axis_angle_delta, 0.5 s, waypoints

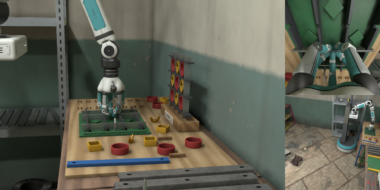R 520 -130 42, 1 -2 -100, -59 81 -2, 5, tips 0 -14 145, 12 -5 145, 7 11 144, -3 4 140, -12 -3 144. Base. Camera 400 -1490 414, 17 96 -21, 98 -17 1

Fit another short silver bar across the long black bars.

position: 0.1 0.0 0.0; rotation: -0.25 0.96 -0.08 0.3; gripper: 0.8; thumb: 0.0 -0.1 0.0; index: 0.1 0.0 0.0; middle: 0.1 0.1 0.0; ring: -0.1 0.2 0.0; little: -0.1 0.0 0.0
base: 0.0 0.0 0.0
